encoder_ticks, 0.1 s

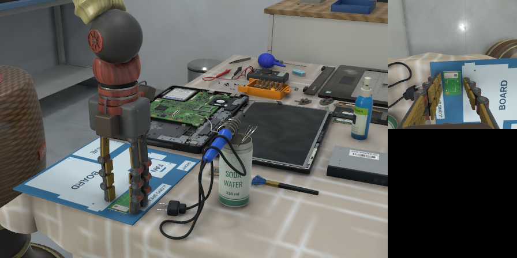R joints 42 23 30 90 0 37 75, 458 -381 25, 0 0 -100, -89 45 1, 48. Torso joints 93. Base. Camera 566 -1116 457, 2 92 -39, 100 -2 1
2524,2306,2393,3074,2050,2468,2900,48,93,0,0,2048

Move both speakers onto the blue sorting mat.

2508,2262,2376,3093,2052,2509,2882,52,93,0,0,2048
